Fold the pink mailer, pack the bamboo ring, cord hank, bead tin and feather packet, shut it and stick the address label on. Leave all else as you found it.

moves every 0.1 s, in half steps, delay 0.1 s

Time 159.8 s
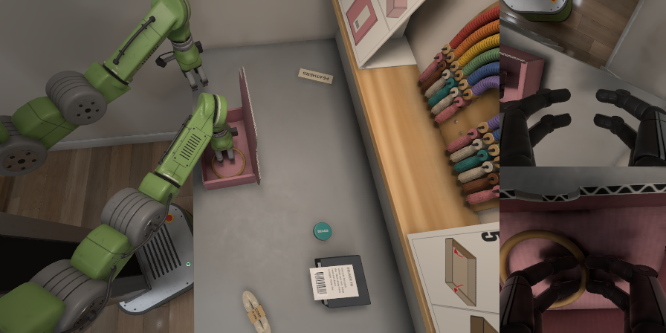C570 R474694339504600501485500599009t518486630i518511630m482511631r482487631e436625270 L450665390500600500454500589030t519523630i518477630m482477630r482523631e395616337

Rt500497500i500503500m500503500r500498500
Rt500495500i500507500m500507500r500494500
Rt500495500i500507500m500507500r500494500
hold
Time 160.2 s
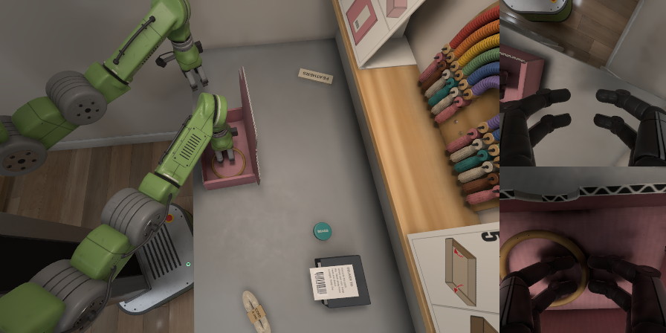C570 R474694339504600501485500599019t518481630i518517630m482517631r482483631e436625270 L450665390500600500454500589030t519523630i518477630m482477630r482523631e395616337

Rm500503500
hold
hold
Ri500501501
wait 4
R500498494
hold
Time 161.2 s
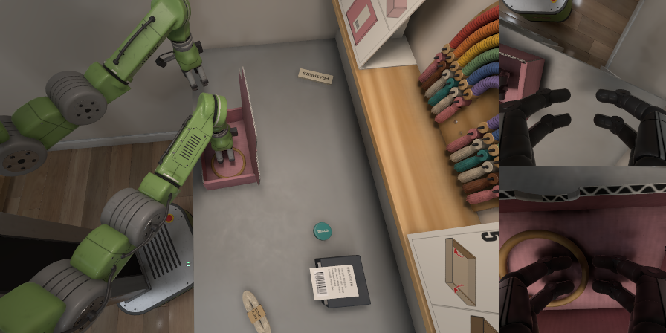C570 R474694338504600501485500599024t518480630i518520631m482520631r482480631e436625270 L450665390500600500454500589030t519523630i518477630m482477630r482523631e395616337

hold
hold
R500476497
R499450496
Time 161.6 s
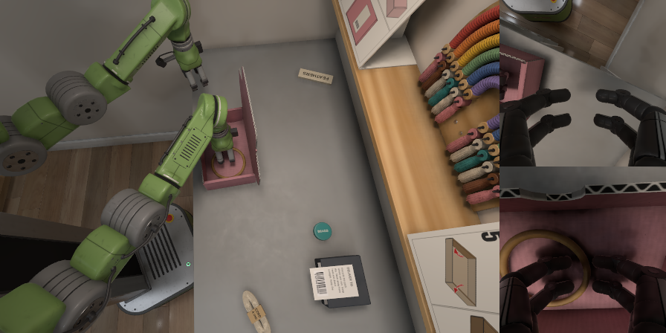C570 R474692338504600501485500599024t518480630i518520631m482520631r482480631e436624269 L450665390500600500454500589030t519523630i518477630m482477630r482523631e395616337

R499426498
R497414497
R499404498
R500408497
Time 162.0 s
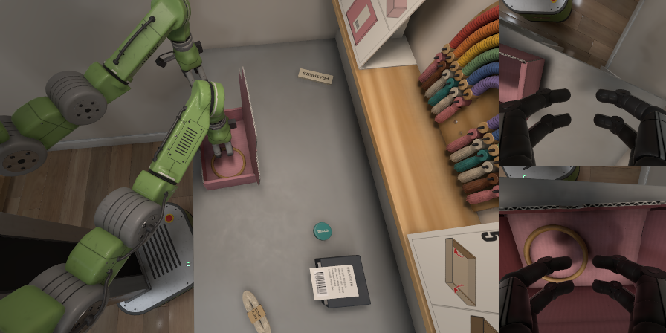C570 R474676338504600501485499599024t518480630i518520631m482520631r482480631e436618269 L450665390500600500454500589030t519523630i518477630m482477630r482523631e395616337

R500426497e504468507
R500450497e505480509
R499474498
hold
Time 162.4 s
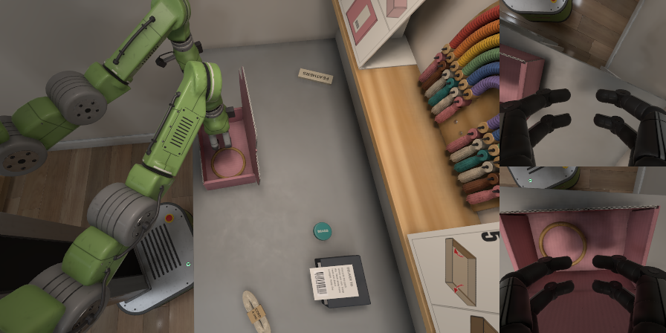C570 R474664338504600501485499599024t518480630i518520631m482520631r482480631e436613270 L450665390500600500454500589030t519523630i518477630m482477630r482523631e395616337

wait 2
Rt500498503i500502502m500502502r500498502
Rt500487512i500513511m500513511r500486511
Rt500470517i500533517m500533517r500467517
Rt500455513i500542514m500542514r500458514
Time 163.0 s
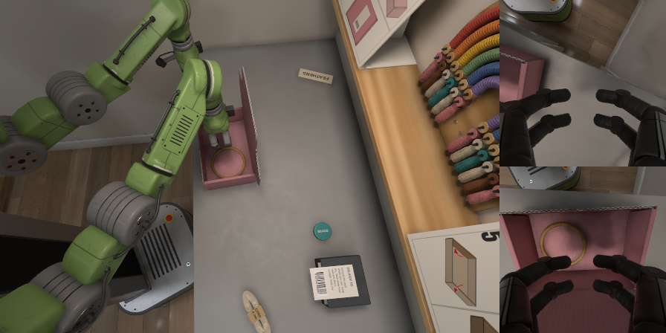C570 R474664338504600501485500599038t518472638i518527638m482527638r482473638e436613270 L450665390500600500454500589030t519523630i518477630m482477630r482523631e395616337

Rt500461505i500537506m500537506r500463506
Rt500476499i500524499m500523500r500476499
Rt500490498i500513498m500513498r500487498
hold
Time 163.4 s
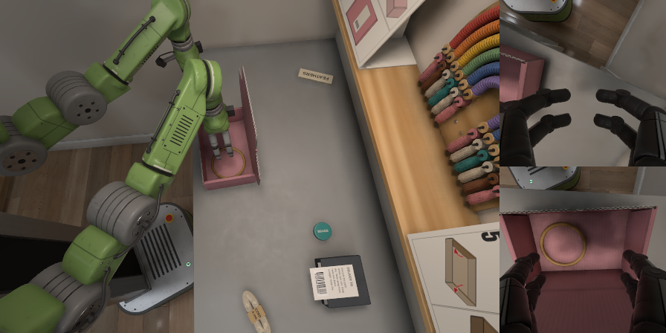C570 R474664338504600501485500599125t518428647i518570648m482569648r482430648e436613270 L450665390500600500454500589030t519523630i518477630m482477630r482523631e395616337

Ri500503499
hold
R500498482500494500500t500511500i500495500m500495500r500506500
R501500455500482500500t500514500i500489500m500489500r500511500
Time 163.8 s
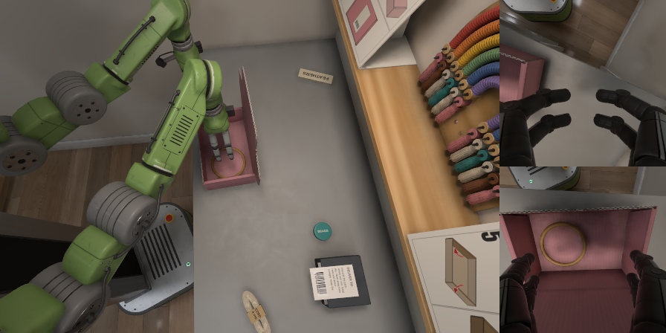C570 R474664338504600501484500599126t518426646i518574647m482573647r482426647e436614269 L450665390500600500454500589030t519523630i518477630m482477630r482523631e395616337

R502504422500470500500t500512500i500488500m500488500r500511500
R504506397500460500500t500507500i500490500m500489500r500510500
R506506381500454500500t500505500i500489499m500489499r500511499
R506506379500450500500t500505500i500489500m500489500r500511500
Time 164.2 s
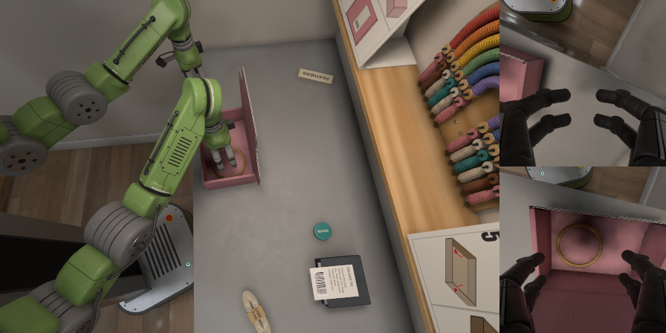C570 R475665321504600502462499593102t518441647i518560647m482559647r482440647e432621253 L450665390500600500454501589030t519523630i518477630m482477630r482523631e395616337

R506508379497450500500t500505500i500489500m500489500r500511500
R506508379497450500500t500506500i500488500m500488500r500512500
R516510381497450500500t500507500i500495500m500495500
R531512386497450500500t500508500i500495500m500495500r500504500
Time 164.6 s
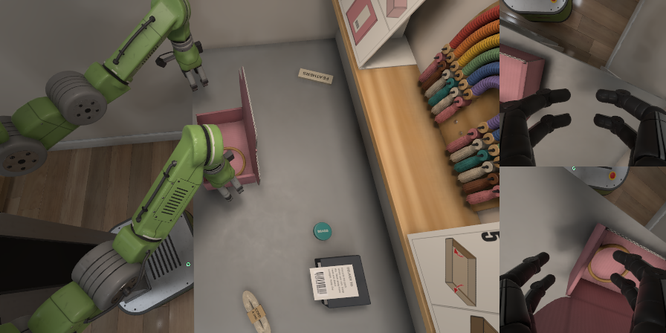C570 R477667297503600504432499573082t518448647i518546647m482546647r482454647e425627237 L450665390500600500454501589030t519523630i518477630m482477630r482523631e395616337

R555516398497450500500t500508500i500497500r500503500
R575518412497450500500t500499500i500494500m500494500r500505500
R584520420497450500500t500503500i500487499m500487499r500513499
R582522417499452498500t500501500i500499500m500499500r500501500
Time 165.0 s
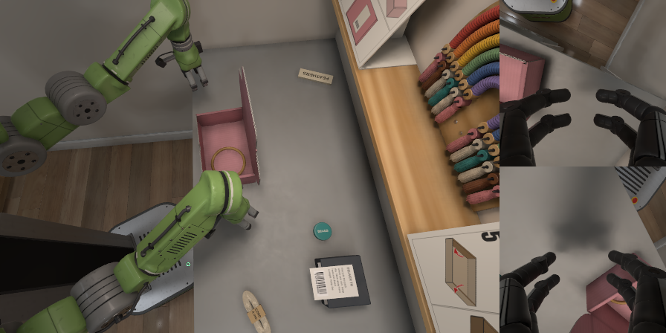C570 R489670277502600505411499545071t518454647i518542647m482541647r482459647e429631232 L450665390500600500454500589030t519523630i518477630m482477630r482523631e395616337

R560522404499452498500t500504500i500498500m500498500r500501500
R531520389499450498500i500506500m500506500r500494500
R508518383500450497500m500504500r500496500e481516466
R498518381500452497500e475512468
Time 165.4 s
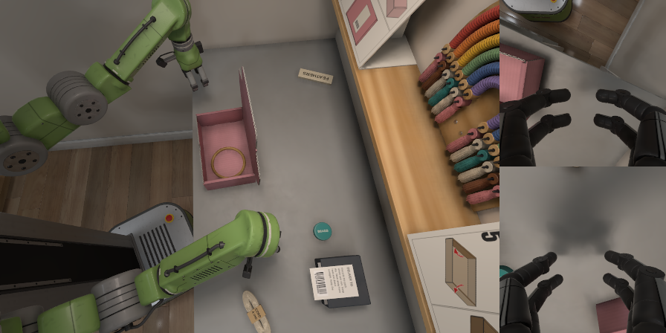C570 R499674257500600505401499511066t518457647i518539647m482539646r482461646e430635227 L450665390500600500454500589030t519523630i518477630m482477630r482523631e395616337

R495520380499452498500e478510471
R495520380497450500500e482508476
R495520383497450500500e489508478
R495520383499450498500
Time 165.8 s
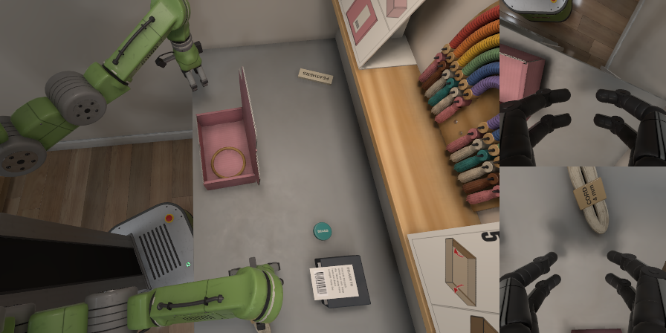C570 R499678233499600506403500476068t518458647i518542646m482541647r482459647e425637221 L450665390500600500454500589030t519523630i518477630m482477630r482523631e395616337

R495518396499458498500
R497510423499468498500
R498506454497482500500
R499502480497492500500
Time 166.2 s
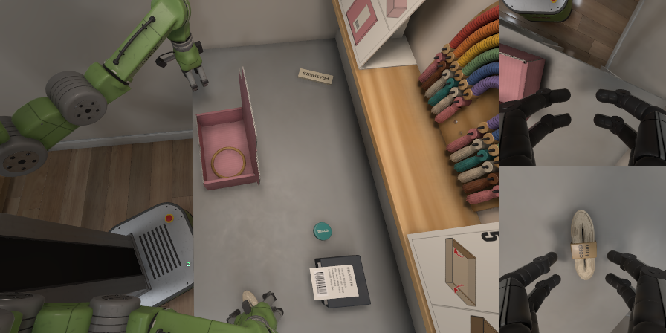C570 R498682214498600506413501451068t518458647i518542646m482541647r482459647e426640218 L450665390500600500454500589030t519523630i518477630m482477630r482523631e395616337

hold
hold
hold
hold
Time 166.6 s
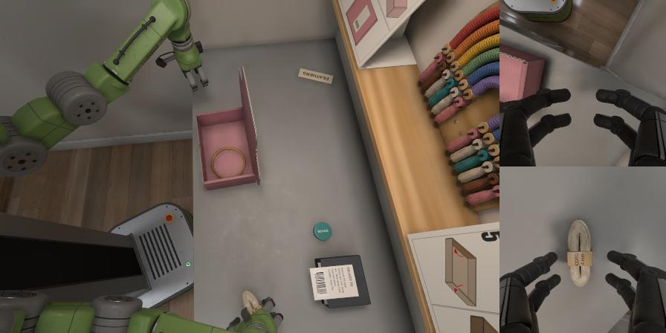C570 R498682213498600505414500449068t518458647i518542646m482541647r482459647e426640218 L450665390500600500454500589030t519523630i518477630m482477630r482523631e395616337

hold
R498500501
hold
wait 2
R500516503
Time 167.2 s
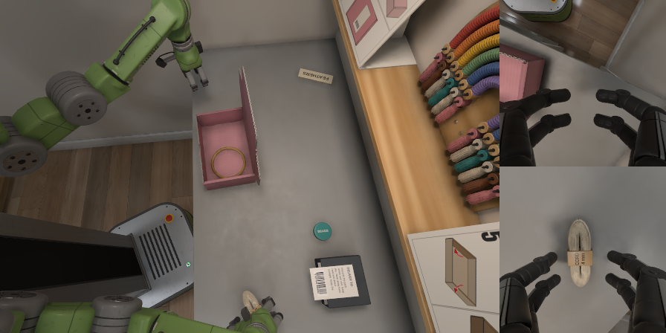C570 R498682213498600505414500449068t518458647i518542646m482541647r482459647e426640218 L450665390500600500454500589030t519523630i518477630m482477630r482523631e395616337

R501532507
R500542506
R498540501
R499526498
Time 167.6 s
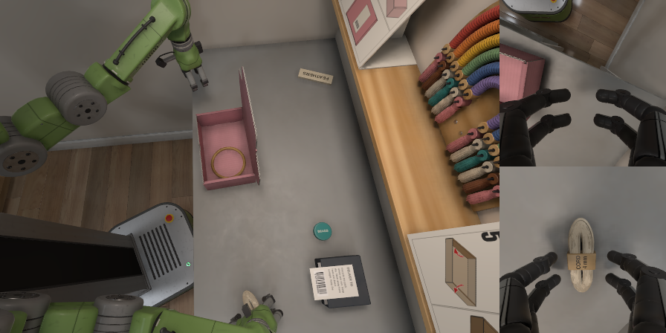C570 R498689214497600504414500449068t518458647i518542646m482541647r482459647e425644219 L450665390500600500454500589030t519523630i518477630m482477630r482523631e395616337

hold
hold
Rt500503500i500497501m500497500r500503500
Rt500505500i500495501m500495500r500505500
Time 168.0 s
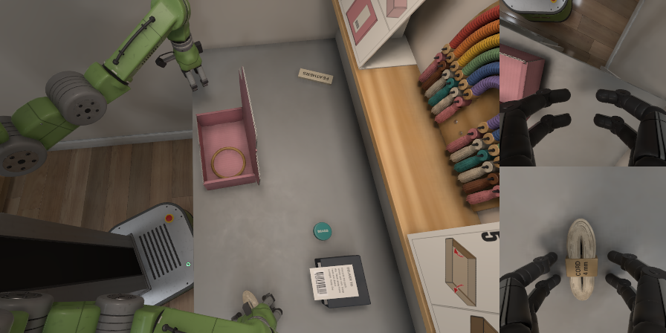C570 R498691214498600504414500449068t518458647i518542646m482541647r482459647e425644219 L450665390500600500454500589030t519523630i518477630m482477630r482523631e395616337

Rt500505500
Rt500505500m500495500r500505500
Rt500505500i500495500m500495500r500505500
Rt500505500m500495500r500505500
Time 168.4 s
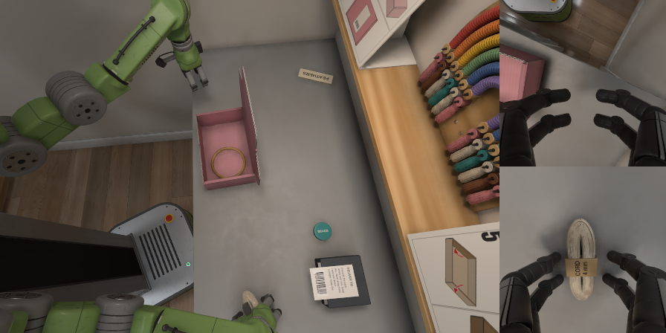C570 R498691214497600504414500450061t518465647i518542647m482535647r482465647e425644219 L450665390500600500454500589030t519523630i518477630m482477630r482523631e395616337

Rt500505500i500499500m500495500r500505500
Rt500505500m500495500r500505500
Rt500505500m500495500r500505500
Rt500506500m500495500r500505500
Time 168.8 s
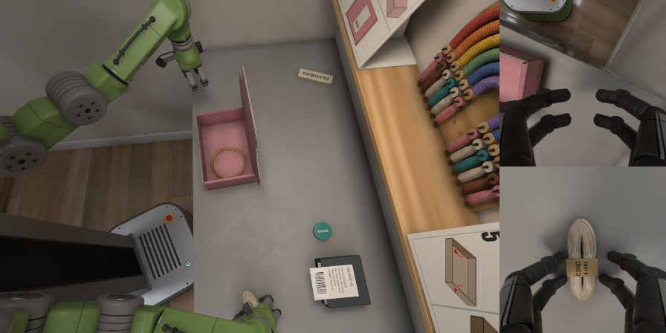C570 R499691214498600504414500449056t518470647i518542646m482530647r482470647e425644219 L450665390500600500454500589030t519523630i518477630m482477630r482523631e395616337

Rt500506500m500495500r500505500
Rt500506500i500499500m500495500r500505500
Rt500501500m500500499r500505500
Rt500505498i500492500m500492498r500507498
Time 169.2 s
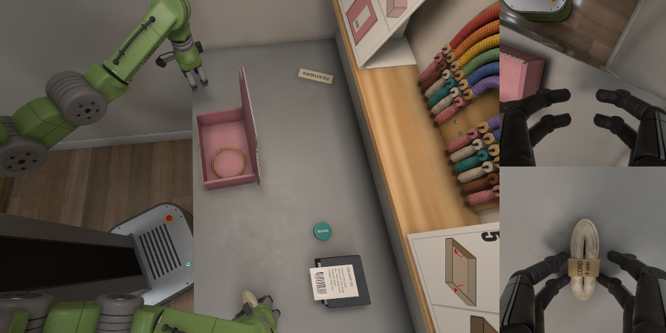C570 R499691214498600504414501449052t518473647i518542646m482528647r482474647e425644219 L450665390500600500454500589030t519523630i518477630m482477630r482523631e395616337

Rt500511496i500484498m500484495r500514495
Rt500515495i500477497m500477493r500520493
Ri500481497
R497494500i500491499m500476492
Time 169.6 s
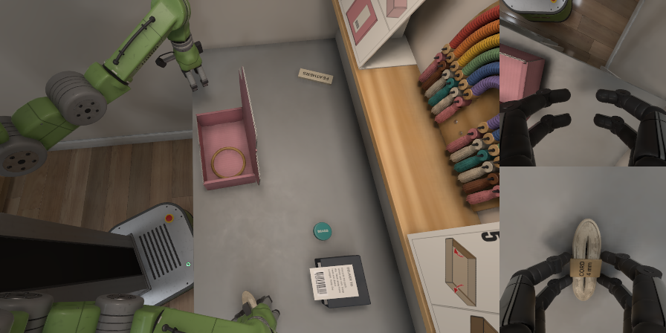C570 R498691214498600504414500449037t518478645i518531645m482527646r482478645e425644219 L450665390500600500454500589030t519523630i518477630m482477630r482523631e395616337

R497486500t500510497
R499476498
R499468498
R499464498
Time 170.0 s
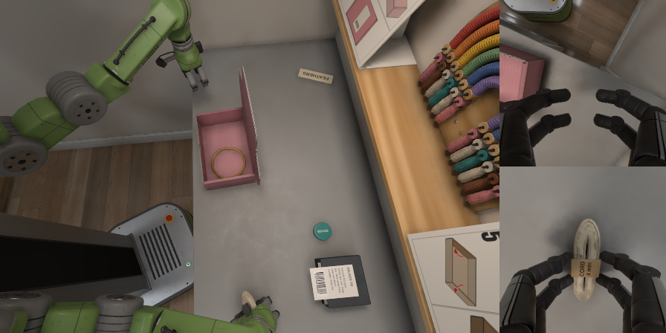C570 R498687214498600505414500449036t518479645i518531646m482526646r482479645e425643219 L450665390500600500454500589030t519523630i518477630m482477630r482523631e395616337

R497468500
R498480501
R500490500
hold
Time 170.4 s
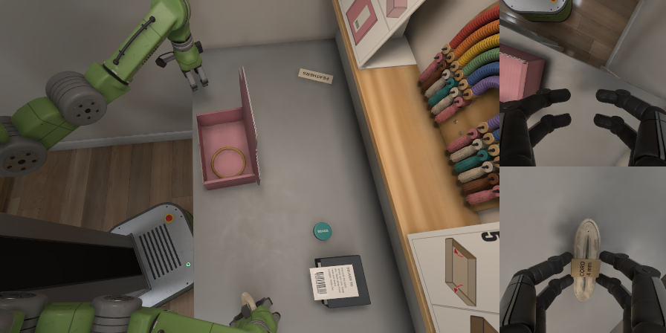C570 R498682214498600504414500449036t518479645i518531646m482526646r482479645e426640219 L450665390500600500454500589030t519523630i518477630m482477630r482523631e395616337

hold
R498494528500514500500
R500488561500530500500
R500484592500544500500
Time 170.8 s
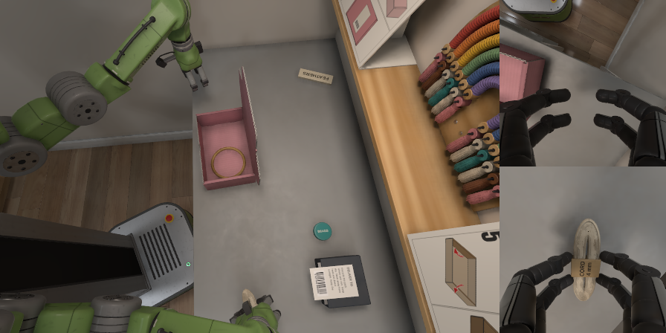C570 R498681220498600504409500458036t518479645i518531646m482526646r482479645e425639220 L450665390500600500454500589030t519523630i518477630m482477630r482523631e395616337

R502480609502554499500
R502478619503558500500
R502476619503560500500
R502476619503560500500
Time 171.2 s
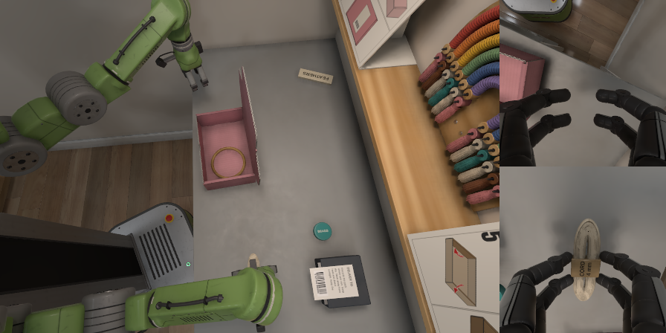C570 R499677244500600505400500497035t518479645i518531646m482526646r482479645e426634224 L450665390500600500454500589030t519523630i518477630m482477630r482523631e395616337

R499478619503560500500e523478530
R490476617503560500500e521482534
R473476613503560500500
R446476599503560500500
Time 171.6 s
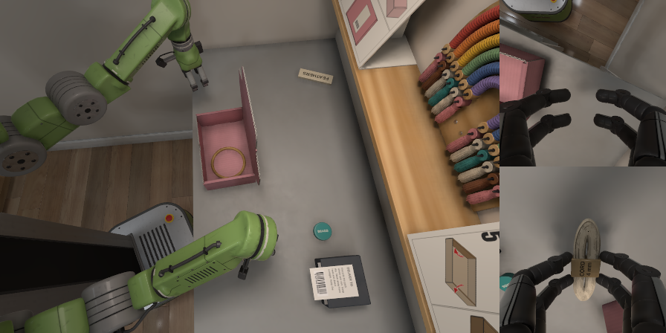C570 R497672268502600504408500539035t518479645i518531646m482526646r482479645e430629230 L450665390500600500454500589030t519523630i518477630m482477630r482523631e395615337

R420478585503558500500
R410478580503558500500e468490509
R416480583501560502500e483498517
R440484596501560502500e507492542
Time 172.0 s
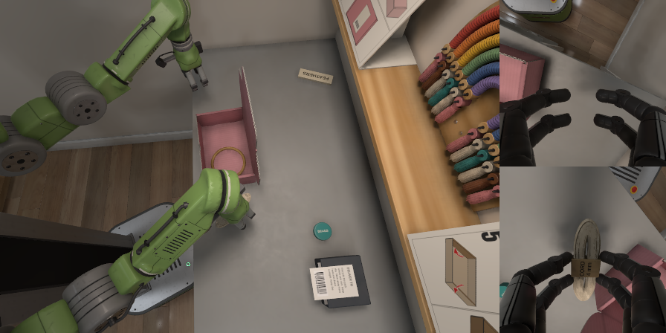C570 R480668286505600503433501574035t518479645i518531646m482526646r482479645e424627233 L450665390500600500454500589030t519523630i518477630m482477630r482523631e395616337

R466488611501560502500t500508498i500491498m500477492e524478561
R482492621501558502500e533468575 Le501500502
R488494621503556500500
R489492620503548500500
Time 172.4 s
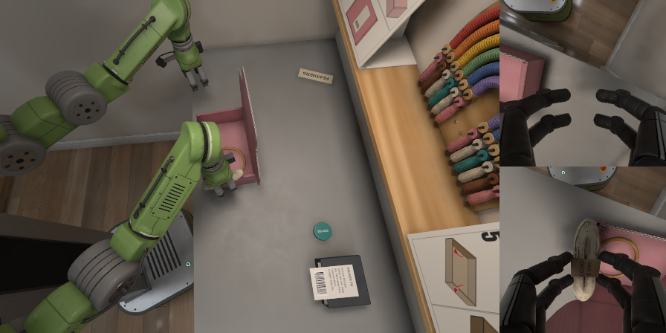C570 R475667310505600501468501595035t518479646i518531645m482526646r482479645e429621247 L450665390500600500454500589030t519523630i518477630m482477630r482523631e395616337

R489490620503536500500
R491490621503520500500
R492496620m500478493r500515495
R493512612
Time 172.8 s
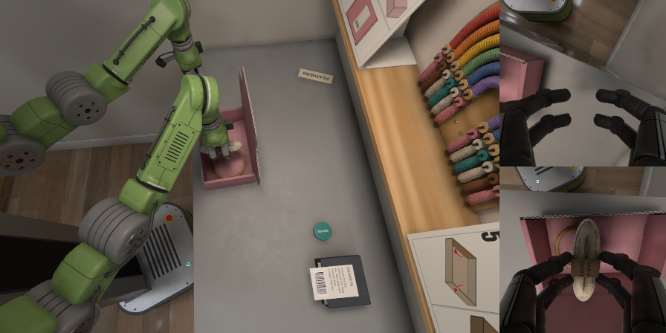C570 R473666335505600499485502599035t518479646i518531645m482526646r482479645e435613267 L450665390500600500454500589030t519523630i518477630m482477630r482523631e395616337

R494536597
R495574559
R500598524
R500590500
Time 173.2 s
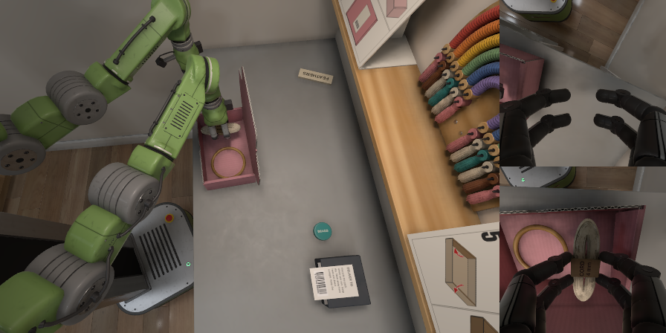C570 R472680349505600499485502599035t518479646i518531645m482526646r482479645e437612279 L450665390500600500454500589030t519523630i518477630m482477630r482523631e395616337

R502562496
R502538496
R502522499
R502508499
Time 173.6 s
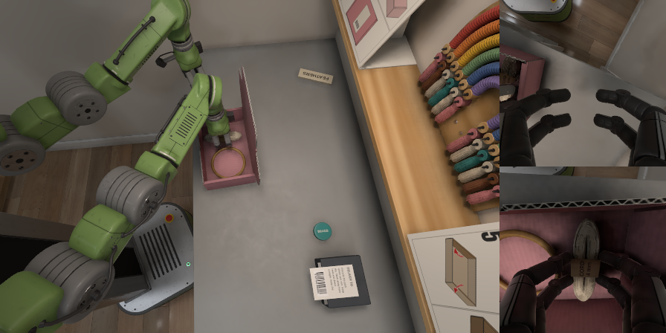C570 R472689349505600500485501599035t518479646i518530645m482526646r482479645e437616279 L450665390500600500454500589030t519523630i518477630m482477630r482523631e395616337

Rt500506498i500494499m500484495r500512497
Rt500502499i500498500m500494499r500504499
Rt500499500i500501500m500501500r500499500
Rt500499500i500501500m500501500
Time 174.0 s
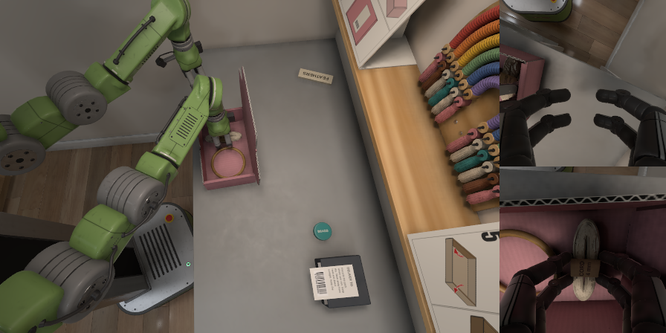C570 R472690349505600501485500599039t519477646i518532646m482528646r482477646e437616279 L450665390500600500454500589030t519523630i518477630m482477630r482523631e395616337

Rt500499500i500502500m500501500r500499500
Rt500498500i500502500m500501500r500498500
Rt500493500i500506500m500505500r500493500
Rt500485500i500513500m500511500r500485500
Ri500514500m500511500r500488500
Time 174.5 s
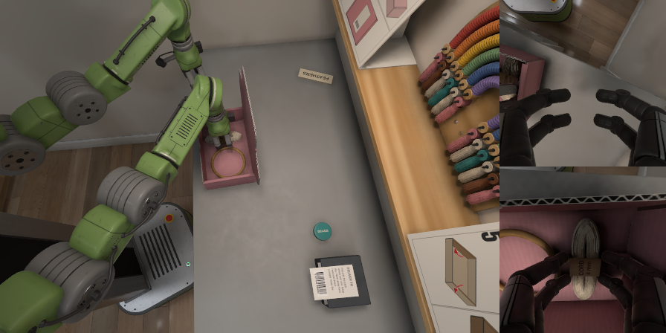C570 R472690349505600501485500599052t519469646i518537646m482533646r482470646e437616279 L450665390500600500454500589030t519523630i518477630m482477630r482523631e395616337

Rt500493500i500513500m500505500
hold
hold
Ri500502500
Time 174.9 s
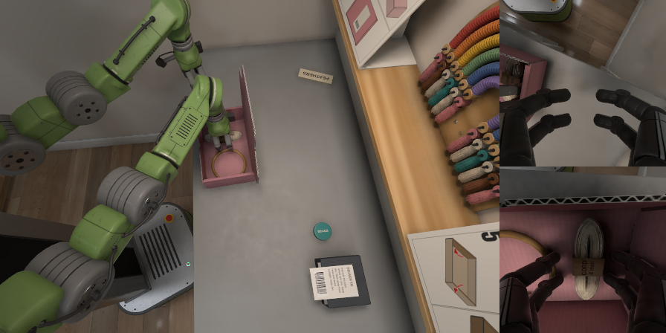C570 R472690349505600501485500599071t519462646i518549647m482538646r482463646e437616279 L450665390500600500454500589030t519523630i518477630m482477630r482523631e395616337

Ri500500501
Ri500499501r500499501
Ri500498501
Ri500497500
R499500496i500496500
R499500493i500496500
Ri500496500
Rr500499500
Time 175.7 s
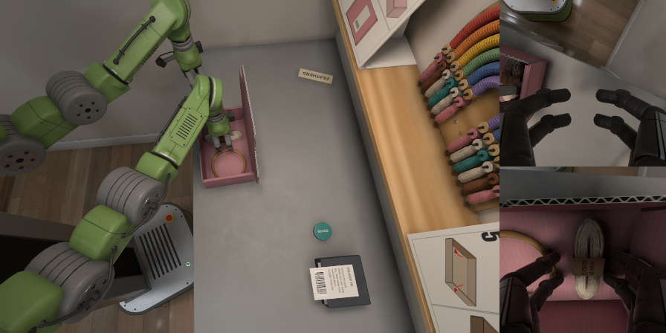C570 R472690349505600501485500599067t519462646i518546647m482538646r482464647e437617278 L450665390500600500454500589030t519523630i518477630m482477630r482523631e395616337

hold
Ri500498500
R500484497i500495500
R499456496
R500420497t500495500i500499500m500505500r500494500
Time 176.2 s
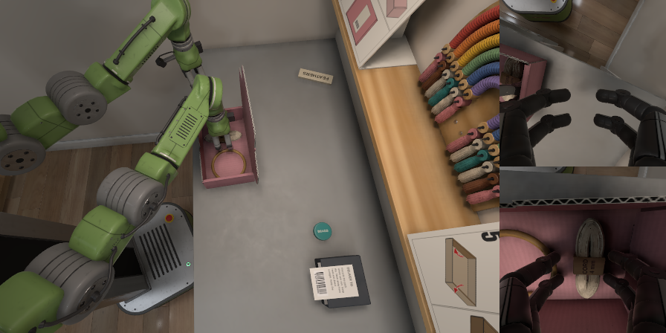C570 R473686349505600501485500599063t519462646i518541647m482538646r482463647e437616278 L450665390500600500454500589030t519523630i518477630m482477630r482523631e395616337

R498396494i500502500
R502398472
R508424435
R515456400
